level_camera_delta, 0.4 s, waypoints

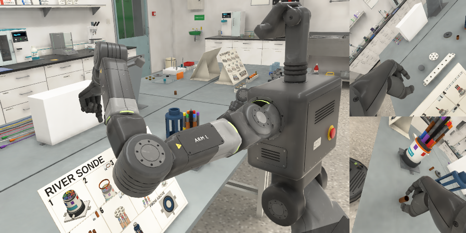R 233 590 1282, 0 100 0, -88 0 -48, 15, tips 15 25 125, 15 68 126, 6 43 74, -10 40 66, -21 39 60. L -222 295 795, 0 100 0, 69 0 -72, 9, tips 15 -30 124, 15 -65 125, 6 -43 74, -10 -40 66, -22 -39 60. Base. Camera 626, -1 34 94, 100 3 0

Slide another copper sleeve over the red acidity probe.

R497500501500500500490t500507500i500493500m500500500r500500500l500500499 L500500500t500500500i500500500m500499500r500500500l500500500 B500500500
